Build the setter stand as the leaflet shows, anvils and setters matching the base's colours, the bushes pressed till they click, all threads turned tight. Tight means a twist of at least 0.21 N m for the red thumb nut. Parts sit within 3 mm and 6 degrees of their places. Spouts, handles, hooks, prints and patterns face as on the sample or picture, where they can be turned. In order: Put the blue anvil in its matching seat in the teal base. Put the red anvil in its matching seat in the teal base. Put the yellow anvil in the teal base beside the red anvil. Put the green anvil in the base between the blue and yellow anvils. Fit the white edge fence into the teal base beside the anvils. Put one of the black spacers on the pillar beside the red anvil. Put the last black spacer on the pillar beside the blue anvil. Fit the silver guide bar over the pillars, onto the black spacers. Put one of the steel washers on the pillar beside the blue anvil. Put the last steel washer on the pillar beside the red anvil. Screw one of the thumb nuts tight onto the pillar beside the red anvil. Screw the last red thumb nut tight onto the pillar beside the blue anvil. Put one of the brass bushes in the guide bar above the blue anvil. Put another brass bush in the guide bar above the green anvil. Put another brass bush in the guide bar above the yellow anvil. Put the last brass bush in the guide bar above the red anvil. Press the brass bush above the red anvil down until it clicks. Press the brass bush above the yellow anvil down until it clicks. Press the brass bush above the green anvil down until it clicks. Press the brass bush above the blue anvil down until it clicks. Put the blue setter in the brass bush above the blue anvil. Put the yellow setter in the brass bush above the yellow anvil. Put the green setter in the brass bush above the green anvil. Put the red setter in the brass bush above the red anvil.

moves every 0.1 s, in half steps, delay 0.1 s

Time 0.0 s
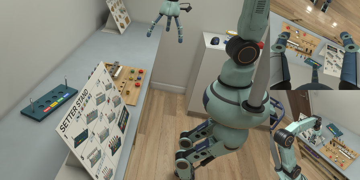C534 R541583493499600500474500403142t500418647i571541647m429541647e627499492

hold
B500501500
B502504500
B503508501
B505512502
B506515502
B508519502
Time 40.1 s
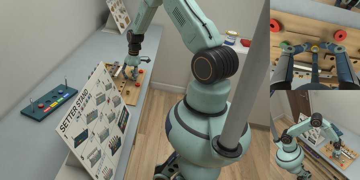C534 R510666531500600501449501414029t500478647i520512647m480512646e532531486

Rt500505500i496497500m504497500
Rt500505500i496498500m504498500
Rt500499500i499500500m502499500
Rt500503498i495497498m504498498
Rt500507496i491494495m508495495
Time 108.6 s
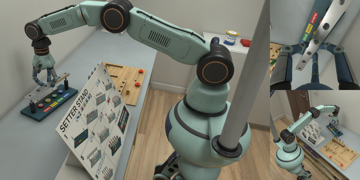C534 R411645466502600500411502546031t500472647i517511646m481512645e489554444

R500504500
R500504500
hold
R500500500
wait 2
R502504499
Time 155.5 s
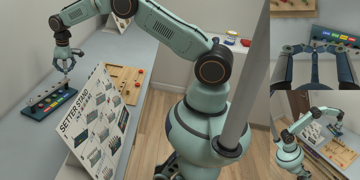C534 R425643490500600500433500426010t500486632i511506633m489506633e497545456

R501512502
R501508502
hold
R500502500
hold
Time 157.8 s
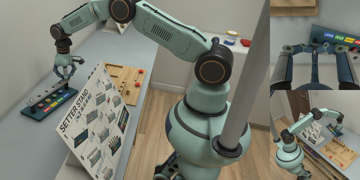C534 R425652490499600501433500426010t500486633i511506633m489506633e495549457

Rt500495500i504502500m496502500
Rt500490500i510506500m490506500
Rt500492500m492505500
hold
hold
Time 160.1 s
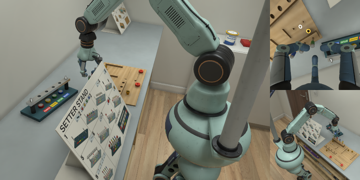C534 R455642489499600500403499475032t500476632i521512633m479512633e511523455

R564512510500534500500
R561516512500534500500
R552526513499530498500
R539540513499522498500
R525552511499514498500
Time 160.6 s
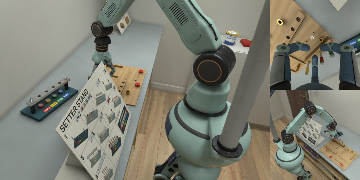C534 R471647492500600500400500505032t500476632i521512633m479512633e517518458

R511560504
R501554502
R498546501
R500534500
R502526499
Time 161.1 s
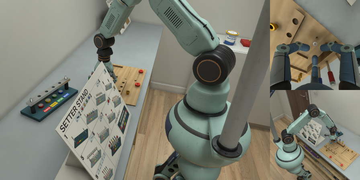C534 R473662493500600500400500509032t500476632i521512633m479512633e512527463

R500518500
R500512500
R498508501
hold
R500502500
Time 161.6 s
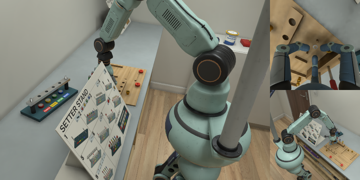C534 R473666493500600500400500509032t500476632i521512633m479512633e510530464

hold
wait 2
R499506498501500502500
R499512498
R502516499
R502518499501500502500
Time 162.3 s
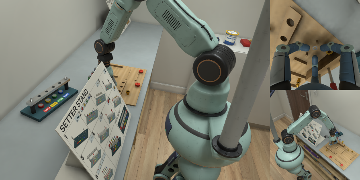C534 R473667493499600500400499509032t500476632i521512633m479512633e510531464

R500516500
R500512500
R500508500
hold
hold
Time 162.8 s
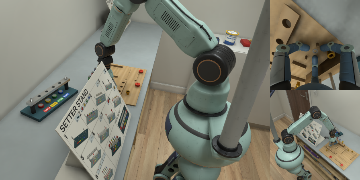C534 R473671493499600500400499509032t500476632i521512632m480512632e509533465

Rt500506500i496497500m504498500
hold
Rt500505500i496498500m504498500
Rt500503500i496498500m504498500
Rt500503500i496498500m504498500
Rt500503500i496498500m504497500
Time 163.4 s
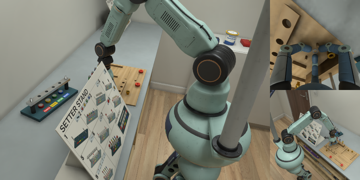C534 R473671493499600500400499509020t500482632i516509633m484509633e509533465

Rt500504500i496498500m504497500
Rt500504500i496498500m504497500
Rt500504500i496497500m504498500
Rt500504500i496497500m504498500
Rt500501499i498499498m502499498
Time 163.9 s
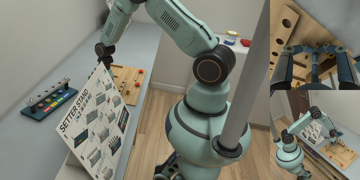C534 R473671493499600501400499509010t500487633i511506633m489506633e509533465

Ri497498497m503499497
Rt500501498
R500496500
R500490500
R500482500
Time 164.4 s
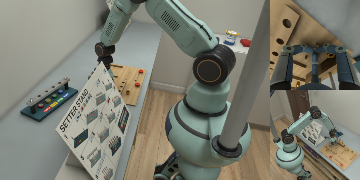C534 R473670493499600500400499509010t500487633i511506633m489506632e509533465

R502476499
R502472499
R500468500
R498460501
R500456500
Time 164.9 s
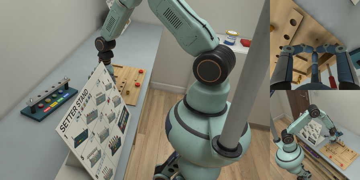C534 R473663493498600501400498509010t500487633i511506633m489506632e512528463

R500452500
R500448500
R496442500500496500500
R487440500500490500500
R468446497499482498500
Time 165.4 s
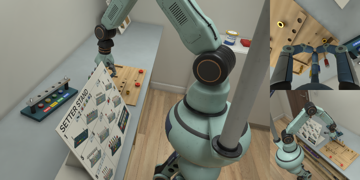C534 R472648493498600501400498507010t500487633i511506633m489506632e517519459

R448454493499478498500
R433466485500476500500
R424472478500476500500
R421480468500476500500
R417486459500476500500
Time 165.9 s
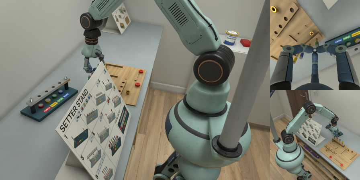C534 R456637489499600500401499485010t500487633i511506633m489506632e515518454

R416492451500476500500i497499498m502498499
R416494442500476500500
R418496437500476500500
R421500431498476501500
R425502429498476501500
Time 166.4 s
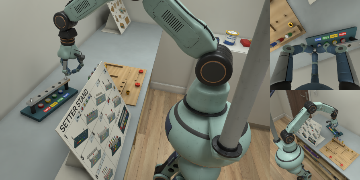C534 R433635474500600500407500463010t500487633i511506632m489506633e504527447

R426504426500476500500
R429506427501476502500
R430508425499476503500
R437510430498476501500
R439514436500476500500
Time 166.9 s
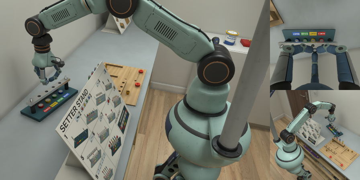C534 R413636453500600500418500443010t500487633i511506632m489506633e493539438

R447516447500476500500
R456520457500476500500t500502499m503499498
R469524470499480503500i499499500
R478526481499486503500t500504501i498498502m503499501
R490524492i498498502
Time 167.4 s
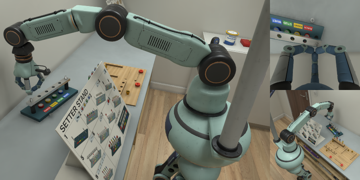C534 R402641441500600500431500428004t500489631i509505631m492504631e485556431

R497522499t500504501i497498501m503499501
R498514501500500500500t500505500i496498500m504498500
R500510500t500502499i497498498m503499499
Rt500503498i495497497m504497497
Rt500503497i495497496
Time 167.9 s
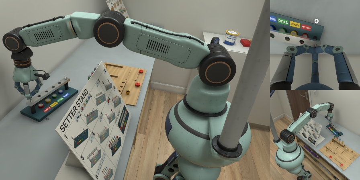C534 R400646440500600500433500426000t500492634i507504634m494504634e484562430

Rm504497497
R500496500t500502498i496498497m503498498
R500486500t500497499i501501498m498501499
R500478500t500492499i507504499m493504499
R500478500t500491500i509505500m491505500
R500484500t500493500i507504500
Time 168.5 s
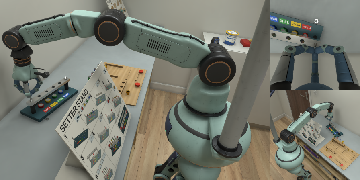C534 R400644440500600500433500426002t500491633i507504633m493504633e484560430

hold
hold
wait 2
Rt500503502i500500502m500500502
Rt500516505i502503511m501499509
Rt500532506i497502518m500500517
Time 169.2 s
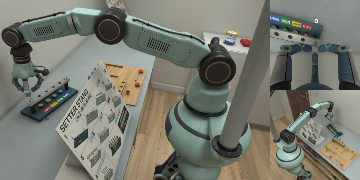C534 R400642440500600500433500426019t500483633i515509633m484509633e485559430

Rt500543497i496502517m499500518
Rt500535492i495501511m497501513
Rm503498505
Ri500501502
Rt500501499i500499500m505497498
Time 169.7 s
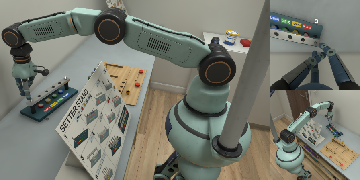C534 R400642440500600500433500426032t500530633i514513655m481511656e485559430

Rt500494504i497496493m506497492
Rt500482511i497495476m504498476
Rt500472514i502497460m498502461
Rt500475511i507501465m493504466
Rt500480509
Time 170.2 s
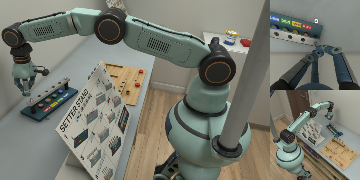C534 R400642440500600500433500426014t500522637i511505634m490504633e485559430

Ri502503488m498503488
Rt500496501i502502495
Rm499501497
R500496500500496500500
R502486499502492499500i501500499
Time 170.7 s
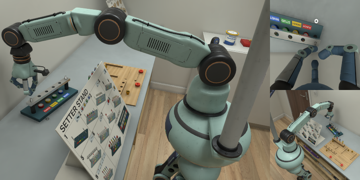C534 R400642440500600500433500426009t500500646i516509609m484509609e485559430

R512484497504484500500
R525492493506478499500
R537504489506474499500
R542520487506474499500
R545532488508474498500
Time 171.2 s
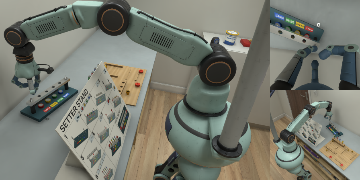C534 R405640439500600504447503416009t500500646i517509608m484509608e488549428

R543540489509472500500
R537542489507472501500
R531544490507474501500
R522542494504476500500
R512536497504482500500
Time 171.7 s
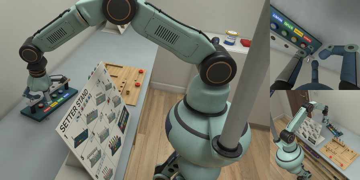C534 R416651436497599511470510405009t500500646i517509608m484509608e491541425

R504530500503490501500
R502524499500496500500
R500518500
R500512500
R500508500
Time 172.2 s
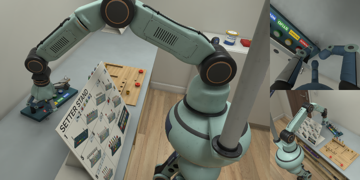C534 R418658436496599513479512403009t500500646i517509608m484509608e490543425

hold
hold
hold
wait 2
R502508504501500502500
R502514508
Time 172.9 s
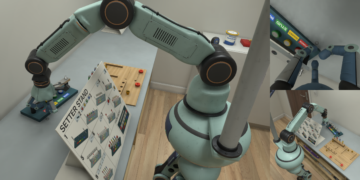C534 R418659436496599513479512403009t500500646i517509608m484509608e489544425

R502522510501500502500
R502526510
R503528505
R501526502
R500522500
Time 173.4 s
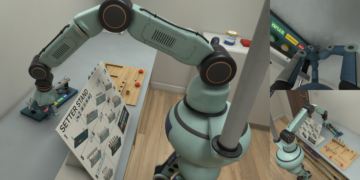C534 R418666438495599513479512403009t500500646i517509608m484509608e488547426

R500516500
hold
hold
R498502496
R494502492
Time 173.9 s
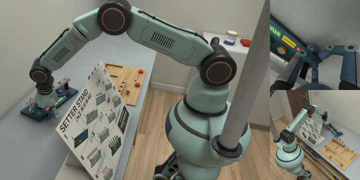C534 R418669438495599513479512403009t500500646i517509608m484509608e487549426

R492502488
R493502485
R492502484
R491502480
R490502478t500500501
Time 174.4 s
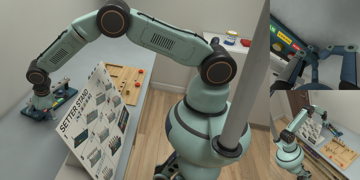C534 R416669434495599513479512403009t500500646i517509608m484509608e487551424

R491502480
R490502483
R491504485
R493504485
R495504489
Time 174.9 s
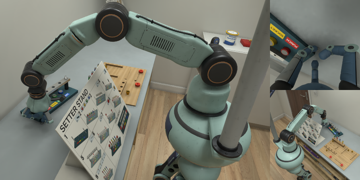C534 R414669430495599514479512403009t500500647i517509608m484509608e486553421

R497500495
R499496498
R500488500t500500499
R502478499
R503470497
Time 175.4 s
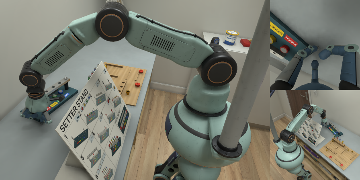C534 R413667428495599513479512403009t500500647i517509608m484509608e486552420

R503468492
R503474492
R502482495
R501490497
hold
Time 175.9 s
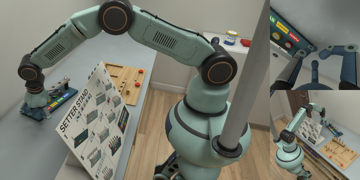C534 R414660427494599513479512403009t500500646i517509608m484509608e488547420

hold
Rt500499501i500500501
Rt500488505i503502512m497502511
Rt500462509i517510531m482510531
Rt500442505i540523537m460523537
Rt500438497i548528525m452528525
Rt500454491i534520508m466520508
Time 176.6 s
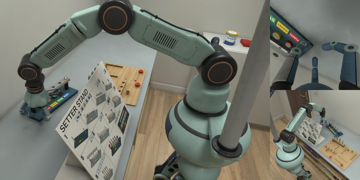C534 R414660427495599513479512403060t500464655i534519639m467519639e488547420

Ri518511499m481511499
Ri507504498
hold
Rt500505500i496497500m505497500
R498502501498504501500t500515500i490494500m510494500
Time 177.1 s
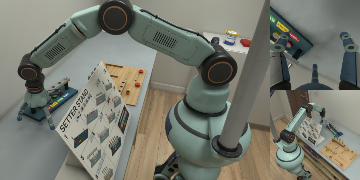C534 R414660427495599513479512403142t500418647i571541647m429541647e488547420

R496506500497508499500i490494500m509495500
R496508500494514496500t500509499i491495499m509495499
R496506500492520497500t500505499i491495499m509495499
R494506501490522498500t500504500i490495500m509495500
R498508501490522498500t500505500i490494500m510494500
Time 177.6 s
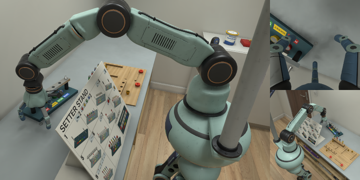C534 R413661427497599510471509405117t500434646i558533647m442533647e487550421

R498508501490520498500t500506500i489494500m510494500
R498506501491520500500t500508500i490494500m510494500
R498508501493516499500t500508500i490494498m510494498
R498508501495512498500t500508501i490494494m510494495
R500514500t500508500i490494490m510494491
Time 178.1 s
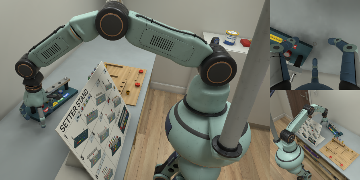C534 R413663427500600502453502412088t500443646i542524647m457525647e486553423

R500516500t500508500i489494488m512493488
R500516500t500511494i490494492m510494491
R500512500t500512491i490494496m509495495
Rt500512489i492496499m508496499
R500502500t500512491m505497499
